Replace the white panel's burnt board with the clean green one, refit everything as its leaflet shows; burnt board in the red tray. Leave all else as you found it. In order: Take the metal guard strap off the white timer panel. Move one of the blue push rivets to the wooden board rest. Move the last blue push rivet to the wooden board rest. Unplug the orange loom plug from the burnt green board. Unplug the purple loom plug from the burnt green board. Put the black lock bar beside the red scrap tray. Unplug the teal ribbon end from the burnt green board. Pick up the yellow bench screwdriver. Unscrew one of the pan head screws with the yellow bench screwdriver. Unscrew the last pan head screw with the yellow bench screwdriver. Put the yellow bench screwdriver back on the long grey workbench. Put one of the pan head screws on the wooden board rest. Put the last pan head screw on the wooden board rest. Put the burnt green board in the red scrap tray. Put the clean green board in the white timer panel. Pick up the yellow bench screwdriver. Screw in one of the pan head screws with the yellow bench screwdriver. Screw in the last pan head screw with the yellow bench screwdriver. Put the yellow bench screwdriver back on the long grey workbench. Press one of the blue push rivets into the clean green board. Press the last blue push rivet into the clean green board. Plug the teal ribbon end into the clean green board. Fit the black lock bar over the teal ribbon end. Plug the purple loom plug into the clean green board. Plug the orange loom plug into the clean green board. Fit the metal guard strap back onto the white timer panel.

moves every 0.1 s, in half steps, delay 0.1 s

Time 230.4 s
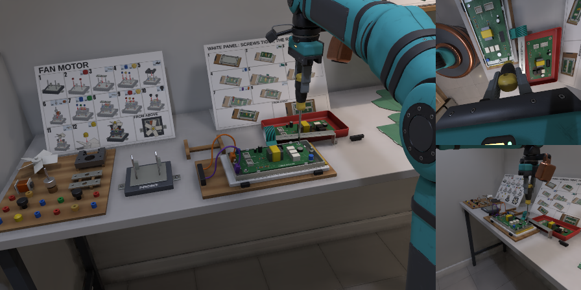C530 R549590472497600499472500596031

R499496498500364500500
R499496498500364500500
R499496496501362502500
R499496496501362502500
R499498496501364502500
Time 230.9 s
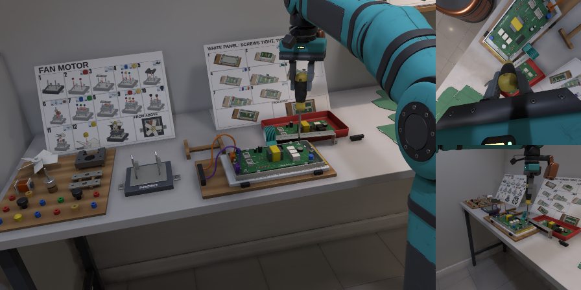C530 R549590472500600497404500527031

R499498498502364499500
R501496498502364499500
R501496496500362500500
R501496496500364500500
R501498496500364500500
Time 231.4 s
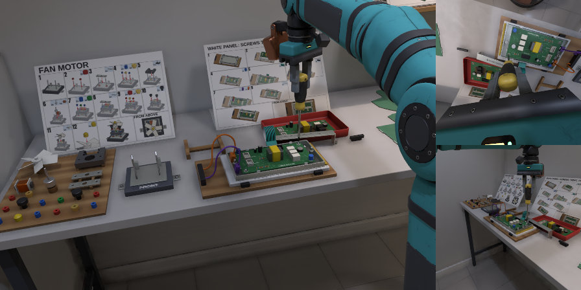C530 R549590472502600498427501432031

R501498498500364500500
R501498498500362500500
R501496498500362500500
R503496497500364500500
R503496497500364500500
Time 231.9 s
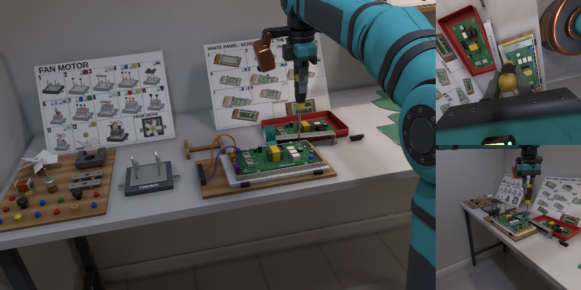C530 R549590472503600501520501402031

R503498497500368500500
R501506498500404500500
R501512498500452500500
R499512498499522498500
R499506498499580498500
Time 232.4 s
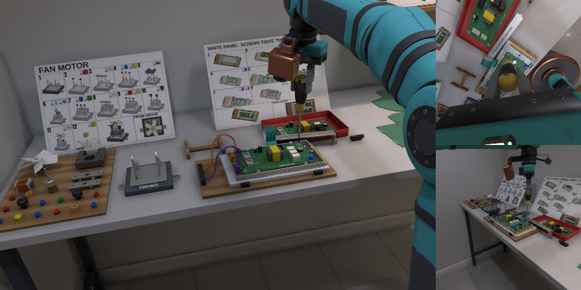C530 R549591472501600503585501447031

R499504498498620501500
R499502498498634501500
R501502498500638500500
R499502498500638500500
R502502499500638500500
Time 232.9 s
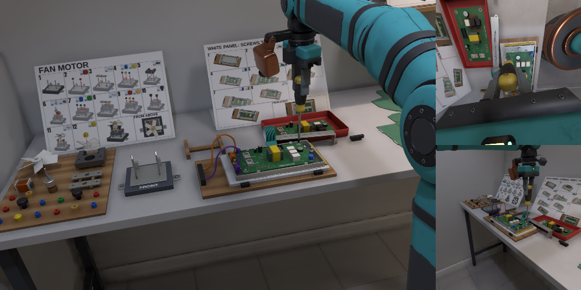C530 R549591472503600501524501403031

R502502499498638501500
R502502499498638501500
R502502499500638500500
R501502498500638500500
R501502498500640500500
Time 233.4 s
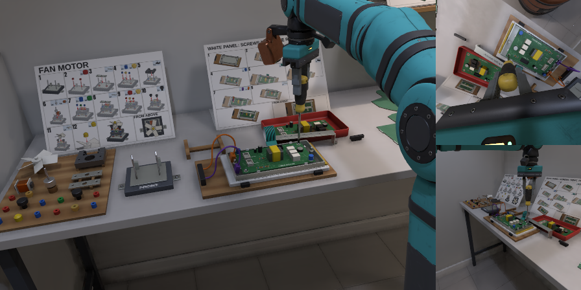C530 R549591472502600498430500429031

R502502499500640500500
R502502499498638499500
R502502499498638499500
R501502498499638498500
R501502496499638498500
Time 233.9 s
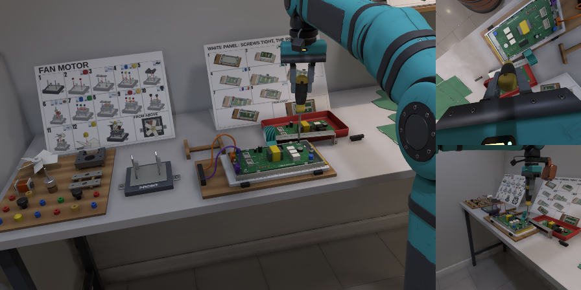C530 R549591472499600497403500523031

R501502496499638498500
R501502498498638501500
R501502498498638501500
R501502498498640501500
R501502498498640499500
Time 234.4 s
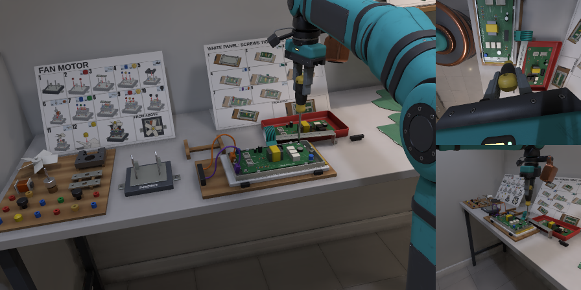C530 R549591472496600499468500595031

R501502498498638501500
R501502496498636501500
R501502496500606500500
R501502498499562498500
hold
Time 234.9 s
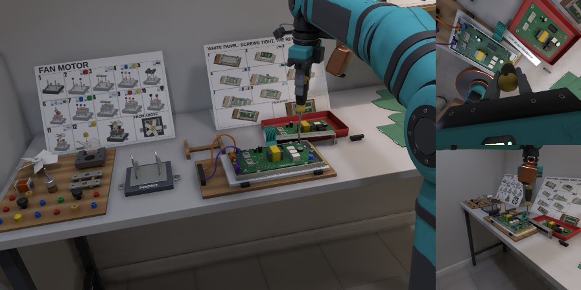C530 R549591472497600502561500579031

hold
R501502498
R501502498500502500500
hold
hold
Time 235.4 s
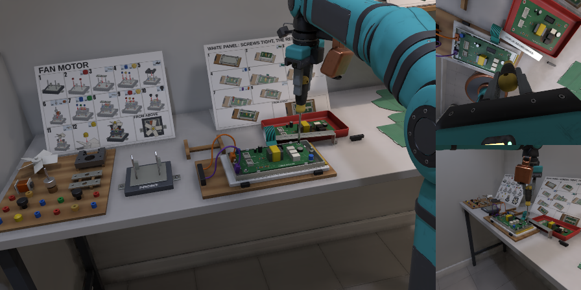C530 R549591472497600502569500572031

R499494498
R499486498499492498500
R499484498499454498500
R499488498500410500500
R499494498500380500500
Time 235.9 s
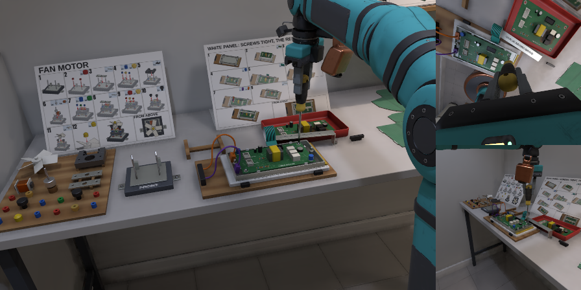C530 R549590472497600502564501577031

R500498500502368499500
R500496500502364499500
R500496500502364499500
R499496498500364500500
R499498498500364500500
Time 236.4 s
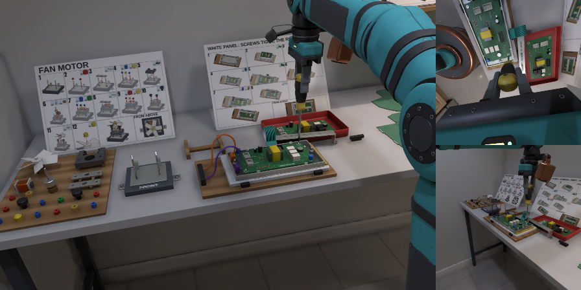C530 R549590472497600499474500597031

R499498498500364500500
R499498498501364502500
R499496498501362502500
R499496496501362502500
R499496496502362499500
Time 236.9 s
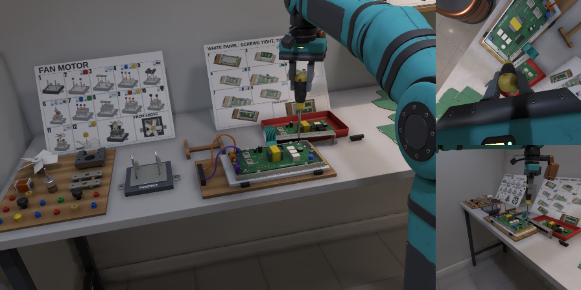C530 R549590472499600497404500529031

R499498496502364499500
R501498496500364500500
R501498496500364500500
R501496498500364500500
R501496498500364500500
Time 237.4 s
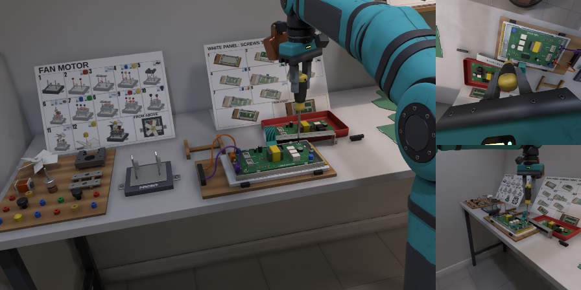C530 R548590472502600498425500434031

R501496498500364500500
R501498498500362500500
R503498495500362500500
R503496495500362500500
R503496497500364500500
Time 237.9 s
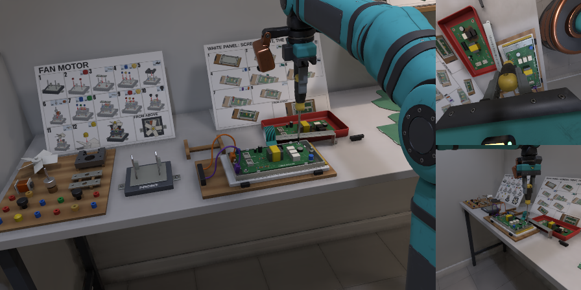C530 R549590472503600501518501402031

R501496498500366500500
R501504498500400500500
R501512498
R501514498500516500500
R499508498500576500500
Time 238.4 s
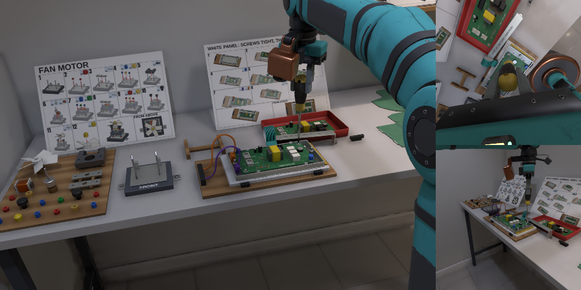C530 R549591471501600503585501447031

R499504498498616501500
R500502500498632501500
R500502500498638501500
R499502498500638500500
R499502498500638500500
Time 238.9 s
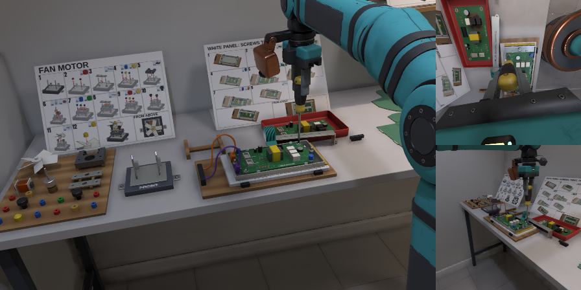C530 R549591472503600501526500403031

R499502498500638500500
R502502499500640500500
R502502499500640500500
R502502499500638500500
R502502499500638500500
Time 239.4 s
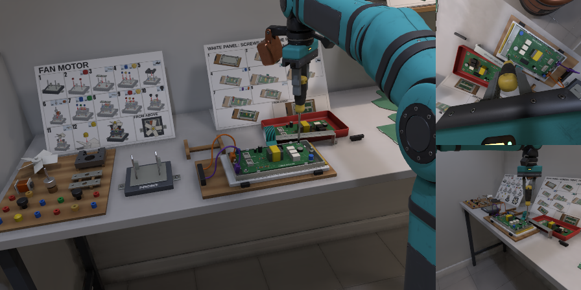C530 R549591472503600498431500428031

R502502499500638500500
R501502498500638500500
R501502498500638500500
R501502498500638500500
R501502498500638500500
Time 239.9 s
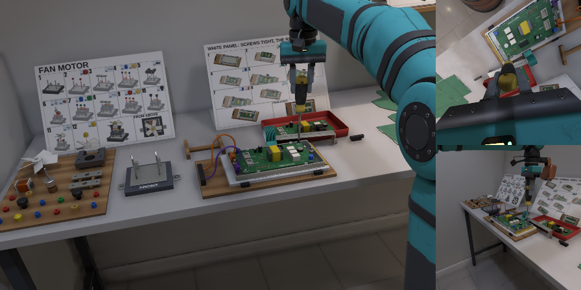C530 R549591472499600497402500520031

R501502498498640501500
R501502498498640501500
R501502498498638501500
R501502498498638499500
R499502498498638499500
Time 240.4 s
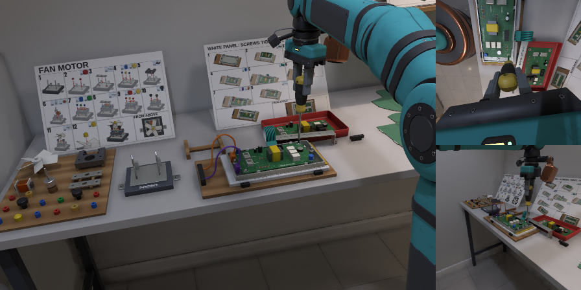C530 R549592472496600499467500594031

R499502498498638501500
R501502496498638501500
R501502496500610500500
R501502498500566500500
R499502498498528501500
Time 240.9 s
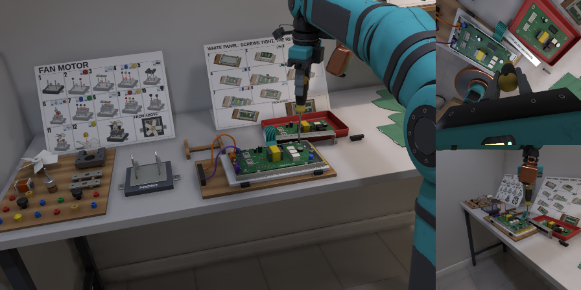C530 R549592472497600502560500580031

hold
hold
hold
R501492498
R501486498500494500500
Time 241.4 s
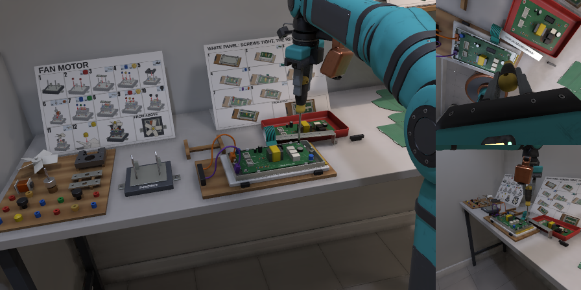C530 R549592472497600502569500572031

R501484498500456500500
R501488498500412500500
R502494499500378500500
R500496500502366499500
R500496500502364499500
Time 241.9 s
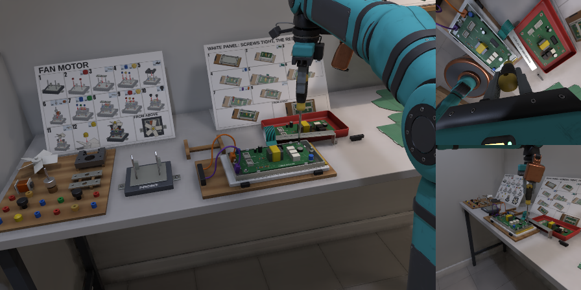C530 R549590472496600500525501597031

R499496498502364499500
R500498500502364499500
R500498500502364499500
R499498498500364500500
R499496496500364500500
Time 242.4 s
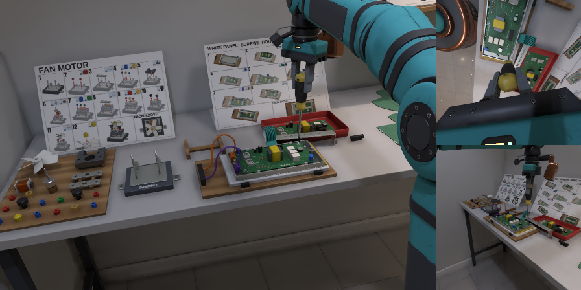C530 R549590472498600498431500572031

R499498496500362500500
R499496496501362502500
R499496498501362502500
R499496498501364502500
R499498498502364499500
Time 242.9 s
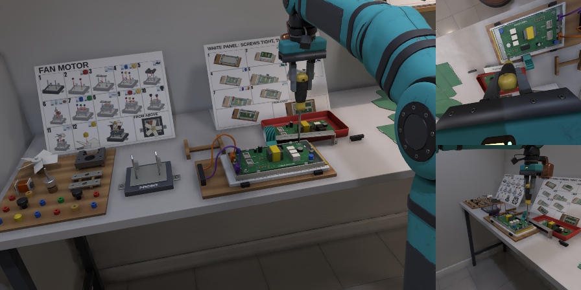C530 R549590472501600497402500478031

R501498496502364499500
R501496496500364500500
R501496496500364500500
R501498498500364500500
R501498498500362500500
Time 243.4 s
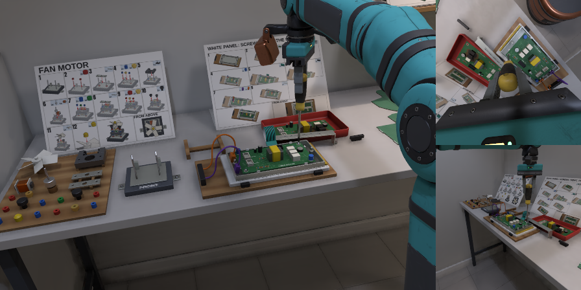C530 R549590472503600499467500406031

R503496497500362500500
R503496497500362500500
R503496497500364500500
R501498498500366500500
R501504498500400500500
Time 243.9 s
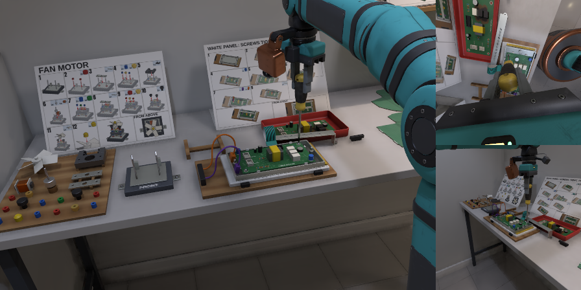C530 R549590472502600503563501423031

R501512498500444500500
R501512496
hold
hold
hold
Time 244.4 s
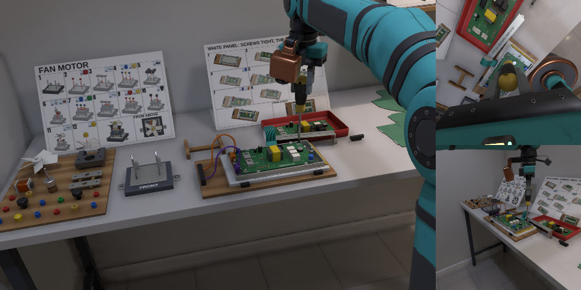C530 R549591471501600504586501449031

R500504500498546501500
R500504500498592501500
R500504500498626501500
R499502498498634501500
R499502498500636500500
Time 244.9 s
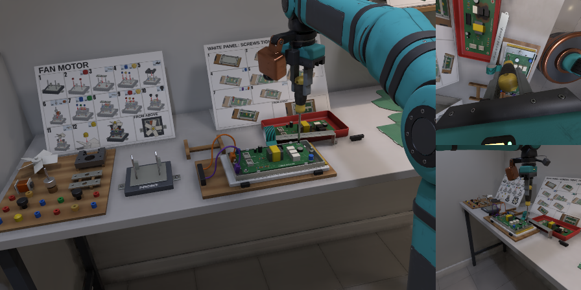C530 R549592472502600502550500413031

R499502498500638500500
R500502500500638500500
R502502499500640500500
R502502499500638500500
R502502499500638500500
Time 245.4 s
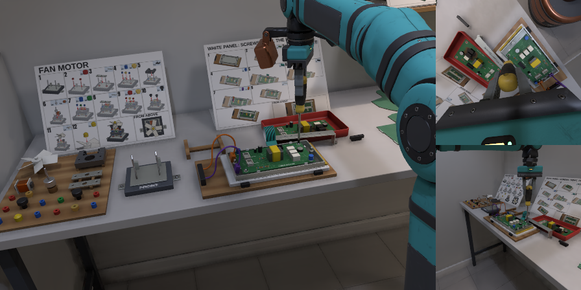C530 R549592472503600499453500412031

R502502499500638500500
R502502499500640500500
R502502499500640500500
R502502499499640498500
R501502498499640498500
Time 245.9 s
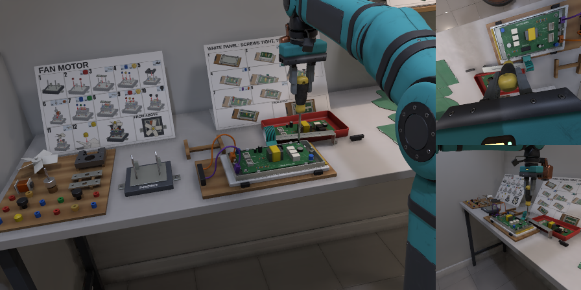C530 R549592472500600497400499493031

R501502498499622498500
R501502498499594498500
R501502498499570498500
R501502498499556498500
R501498498500500500500
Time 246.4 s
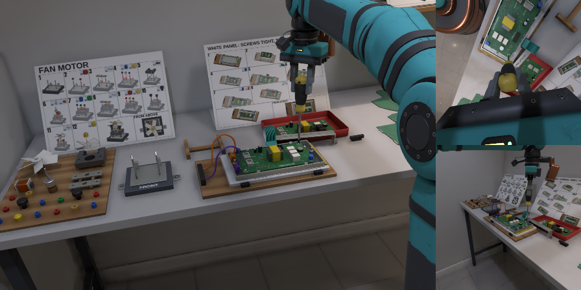C530 R549592472498600497421500561031

hold
hold
hold
hold
R499482496
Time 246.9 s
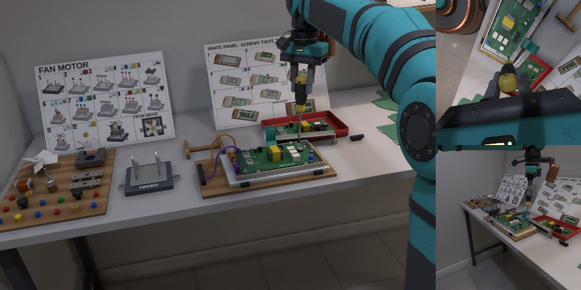C530 R549592472498600497419500558031

R501466496503502497500
R521456492508504491500
R544460487514508483500
R578476488520510477500
R603494488524514474500
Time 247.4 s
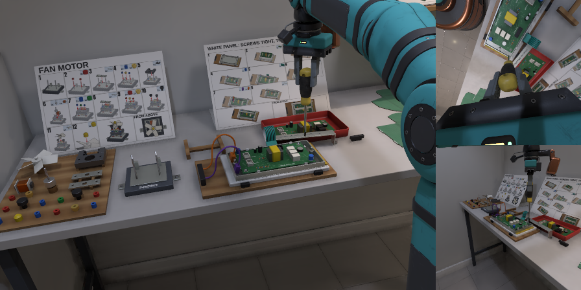C530 R553586471503600502421502561031

R620506490526514474500
R626512490526516474500
R626514490526514474500
R625520492528514473500
R617538495528514473500
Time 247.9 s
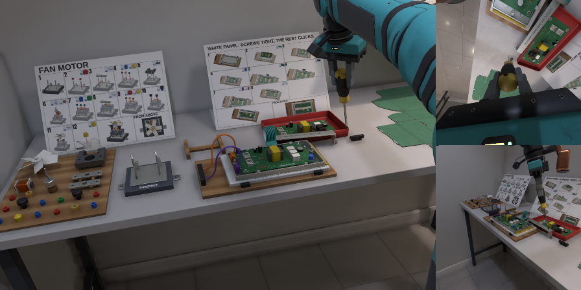C530 R578588470523596519428504569031

R604560499530514474500
R576584505527512478500
R550594508523510481500
R525584507517506487500
R509566502
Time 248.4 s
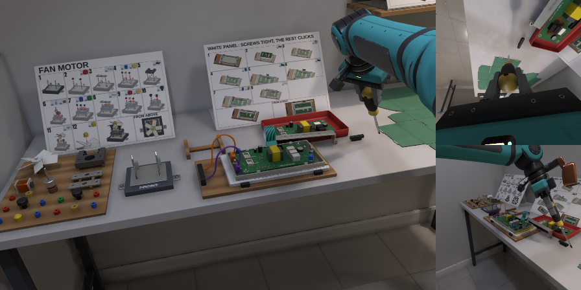C530 R596603471540586533435501576031

R488550489
R472546477
R459550466500502500500
R453562462
R456572463
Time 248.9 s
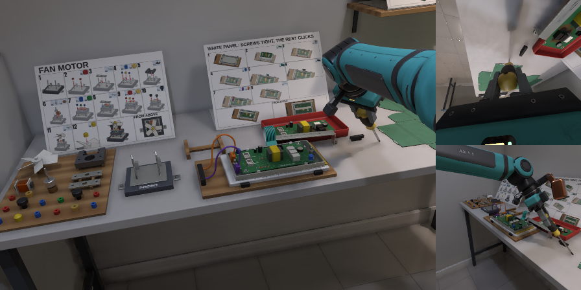C530 R592614467544582537436500577032

R461578468
R467582472
R472582475
R479576479
R485568484
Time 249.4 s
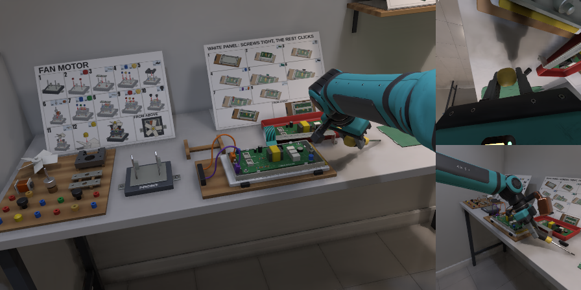C530 R585630461544583536436500577032

R490556488
R495542491
R498526494
R499512496
hold
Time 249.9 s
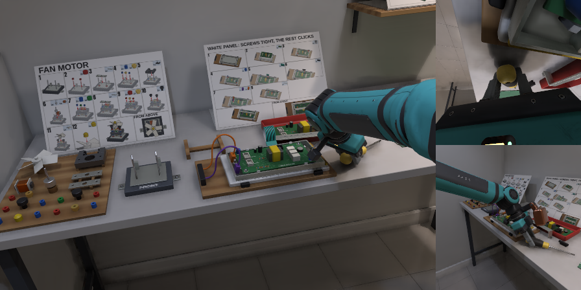C530 R583640460543582536436500577031

hold
hold
R499498498500500500500
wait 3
R501496498500500500519
hold
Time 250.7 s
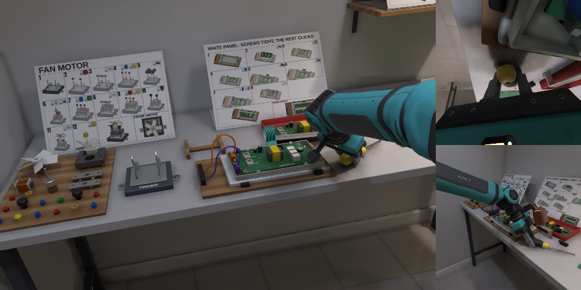C530 R583640460544582536436500577031

hold
hold
R500498500
hold
hold
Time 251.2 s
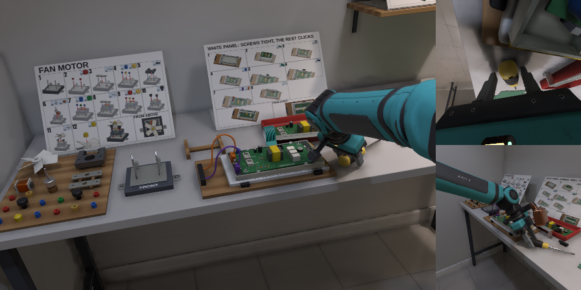C530 R583640460544582536436500577050

R499482498497500505500
R499458498
R497434497491490505500
R494420493482478503500
R483424491470464505500
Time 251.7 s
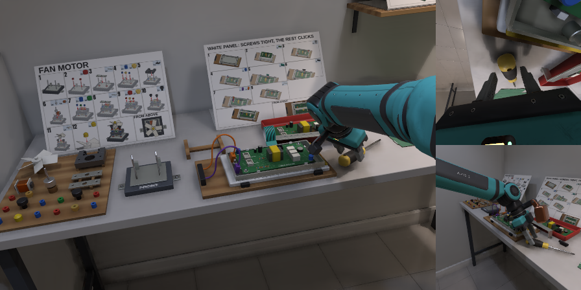C530 R583635460541584535435500576050

R471434488462452507500
R451454483457444509500
R436470479457438511500
R422484475460436514500
R412492472463436517500
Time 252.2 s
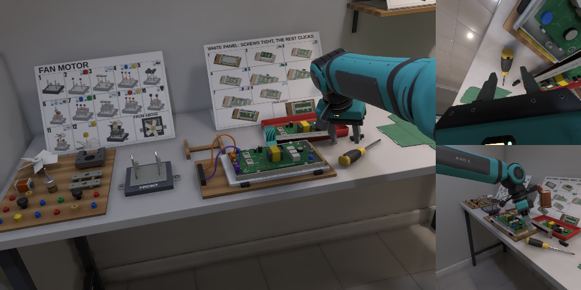C530 R576622457527593523413514547050

R407498469464434519500
R406502469467434522500
R421510473471438523500
R444520479477448521500
R467520487486464515500
